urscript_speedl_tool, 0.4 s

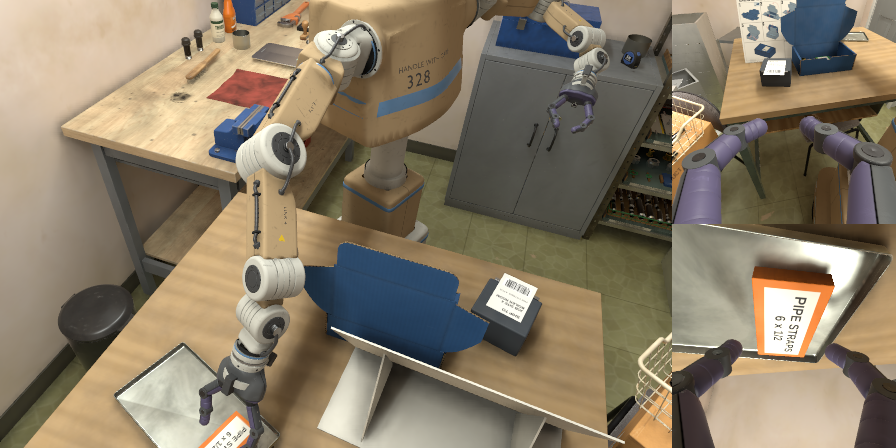R -158 836 367, -29 86 -42, 82 0 -58, 73, tips 0 -45 146, 0 45 147. L 614 633 1079, -46 35 -82, -87 0 49, 28, tips 0 22 146, 0 -23 146. Base. Camera 887, 3 68 73, 100 -4 0

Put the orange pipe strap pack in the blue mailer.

speedl(in_tool([0.031, 0.001, 0.054, 0.03, 0.03, 0.02]), a=5) # right
rq_move(107) # right
set_thumb([0.000, 0.000, 0.000]) # right
set_index([0.000, 0.000, 0.000]) # right
speedl(in_tool([0.000, 0.000, 0.000, 0.00, 0.00, 0.00]), a=5) # left
rq_move(198) # left
set_thumb([0.000, 0.000, 0.000]) # left
set_index([0.000, 0.000, 0.000]) # left
set_base([0.000, 0.000, 0.000])
